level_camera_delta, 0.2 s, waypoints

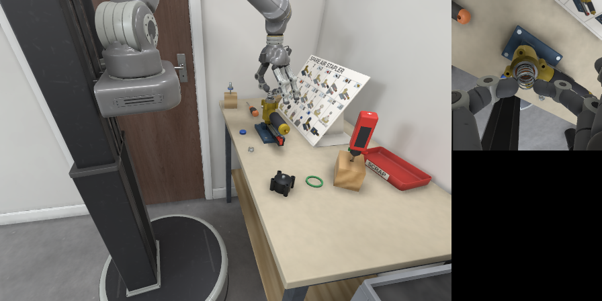R 177 294 881, 2 100 -1, 63 -2 -78, 19, tips 0 -23 158, 30 100 174, 0 19 161, -30 101 173. Base. Camera 1295, -1 54 84, 100 1 0

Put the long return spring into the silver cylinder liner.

R500513500500500500485t500503499i500500500m500495497r500500500 B500500500
